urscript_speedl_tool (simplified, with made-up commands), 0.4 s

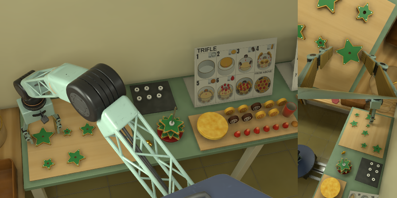R -352 1392 829, 0 100 0, -87 0 -49, 104. Base. Camera 1424, 6 80 60, 100 -8 0

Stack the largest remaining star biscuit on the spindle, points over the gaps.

speedl(in_tool([0.000, 0.000, 0.000, 0.00, 0.00, 0.00]), a=5)
rq_move(129)
set_base([0.000, 0.000, 0.000])
